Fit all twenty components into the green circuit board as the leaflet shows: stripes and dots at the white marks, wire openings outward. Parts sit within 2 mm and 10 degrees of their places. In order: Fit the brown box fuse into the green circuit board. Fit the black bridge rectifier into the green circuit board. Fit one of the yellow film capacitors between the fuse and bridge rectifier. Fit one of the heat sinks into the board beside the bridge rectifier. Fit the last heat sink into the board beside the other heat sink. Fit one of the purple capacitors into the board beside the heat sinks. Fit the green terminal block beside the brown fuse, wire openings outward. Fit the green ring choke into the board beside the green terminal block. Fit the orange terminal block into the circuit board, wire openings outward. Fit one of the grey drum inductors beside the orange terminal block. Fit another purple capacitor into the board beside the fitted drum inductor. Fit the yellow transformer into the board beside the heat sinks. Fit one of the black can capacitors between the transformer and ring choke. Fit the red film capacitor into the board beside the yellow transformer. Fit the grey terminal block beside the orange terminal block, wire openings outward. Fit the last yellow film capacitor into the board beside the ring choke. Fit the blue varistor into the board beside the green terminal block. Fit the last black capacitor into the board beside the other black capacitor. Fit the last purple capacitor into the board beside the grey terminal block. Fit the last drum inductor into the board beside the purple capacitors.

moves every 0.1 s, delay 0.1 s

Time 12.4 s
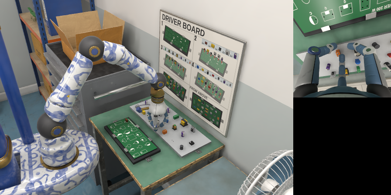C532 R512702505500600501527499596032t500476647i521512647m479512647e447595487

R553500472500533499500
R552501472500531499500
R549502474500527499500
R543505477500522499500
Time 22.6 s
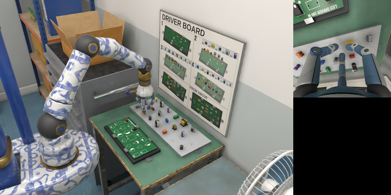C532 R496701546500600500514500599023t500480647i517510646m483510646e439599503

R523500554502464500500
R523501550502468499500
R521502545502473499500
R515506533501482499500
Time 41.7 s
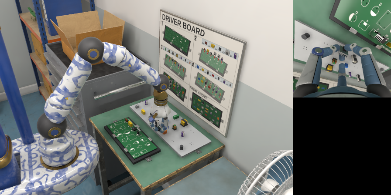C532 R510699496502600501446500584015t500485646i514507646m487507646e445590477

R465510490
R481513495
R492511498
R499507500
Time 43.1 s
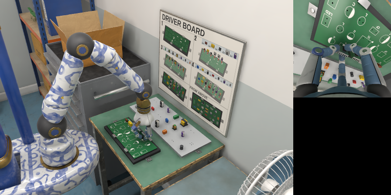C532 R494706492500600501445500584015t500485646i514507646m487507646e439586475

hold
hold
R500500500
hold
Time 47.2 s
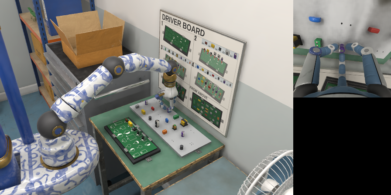C532 R527708551501600502478499598022t500481647i517509646m484510647e461624507

Rt500506500i496498500m505497500
Rt500506500i496498500m505497500
R500500500500500501500t500505500i496498500m505497500
Rt500502499i497498499m503498498
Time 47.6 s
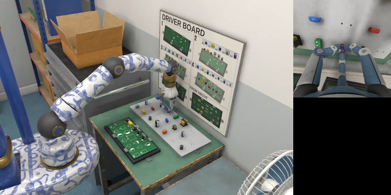C532 R527708551501600502478499598013t500486648i513508647m488507648e461624507

Rt500503497i496497497m505497496
R500500500
R500496500
R499490499
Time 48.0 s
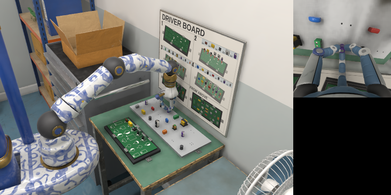C532 R527708551501600502478499598012t500486646i512507646m488507646e462624507

R497481493
R494474485
R487474470
R481480456e477455478
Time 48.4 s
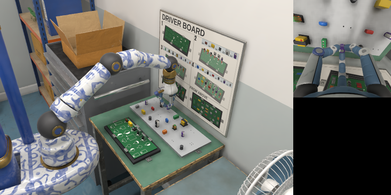C532 R525699547501600502478498598012t500486646i512507646m488507646e460618504

R478489448499499500500
R476496445
R476499445
R476499444
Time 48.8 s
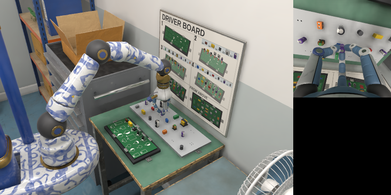C532 R516696525502600502478498597012t500486646i512507646m488507646e450600493

R477500445
R477500445
R476501445
R477503447498500502500
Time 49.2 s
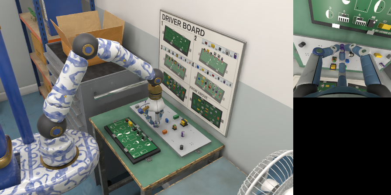C532 R506696502502600502478498597012t500486646i512507646m488507646e441589481

R482510457
R487517470499500501500
R493517484
R498513493
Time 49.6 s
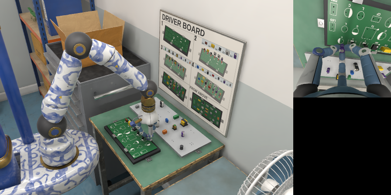C532 R498701486500600501478499597012t500486646i513507646m488507646e437585474

R500507499
R500502500
hold
hold
R500501500
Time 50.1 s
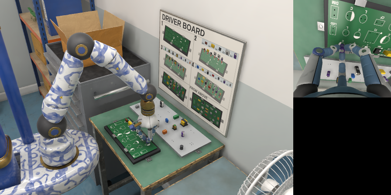C532 R498703485500600501478499597012t500486646i512507646m488507646e439586474

R500502500
R500503500
R500503500
R500504500
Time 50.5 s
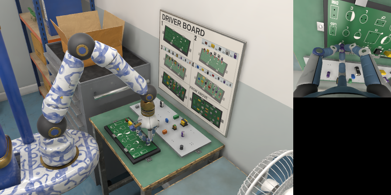C532 R498704485500600501478499597012t500486646i512507646m488507646e440586474

R500504500
R500504500t500503499i496498498m503497499
R500503500
hold
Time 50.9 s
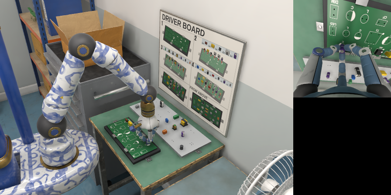C532 R498705485500600501478499597012t500486646i512507646m488507646e440587474

hold
R500498500
R500495500
R500495500500500499500
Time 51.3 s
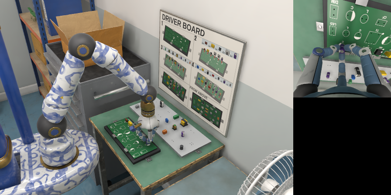C532 R498705485500600501478499597012t500486646i512507646m488506647e440587474

R500496500501500499500m505498498
R500499500
R500501500
R500502500
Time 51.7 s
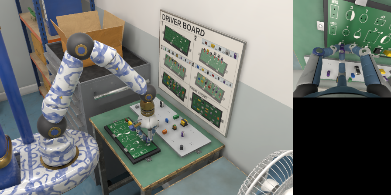C532 R498704485501600501478499597012t500486646i512507646m488506647e439586474

hold
hold
hold
R501501500500498500500
R501502500500497500500
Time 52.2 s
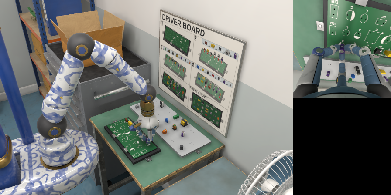C532 R498704485501600501477499597012t500486646i512507646m488506647e439586474

R500503500500497500500
R500503500
R500503500
R500502500
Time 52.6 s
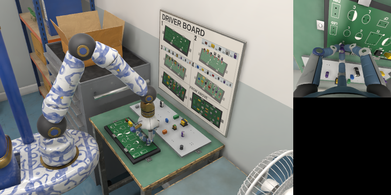C532 R499706485501600501474499597012t500486646i512507646m488506647e440587474

hold
hold
R500502500i497498499m505498497
Rt500503499i498498499m504498498
R500501500t500501500i499499500m501499500
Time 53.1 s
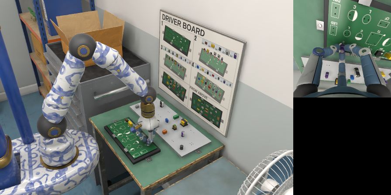C532 R499706485501600501474499597012t500486646i512507646m488507647e441587474

Rt500499500i500501500m499500500
Rt500498500i501501500m499501500
R500501500t500498500i502501500m498501500
Rt500497500i502501500m497501500
Rm497501500
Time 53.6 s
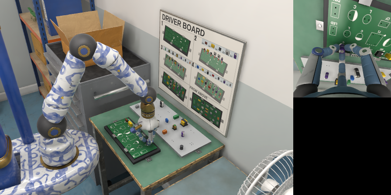C532 R499707485501600501474499597016t500484647i514508646m487507647e441587474

Rm497502500
R500498500i501501500
R500490500m499501500
R502482502500501500500
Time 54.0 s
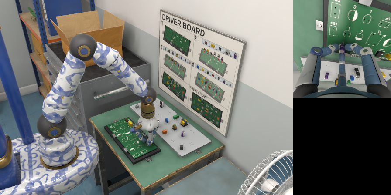C532 R499706485501600501474499597021t500482647i515509646m484509647e441587474

R509480513500508500500i501500500
R519483527500515500500t500497500i503501500m498501500e502505515
R525490536500522500500e510512523
R528496540500526500500t500498500m499501500e516517527
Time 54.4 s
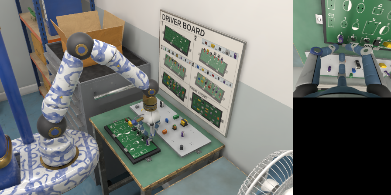C532 R502699490501600501485499599022t500481647i516509646m483509647e439587476

R529500542501529500500
R529501542501531500500
R529500541501532499500
R529500541500532499500
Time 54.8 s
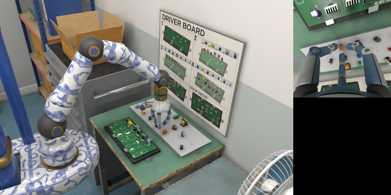C532 R515698508501600501526499596026t500479647i518510646m482510647e446595488

R529500541501531500500
R529502541501530500500
R528506539501528499500
R525512536501524499500
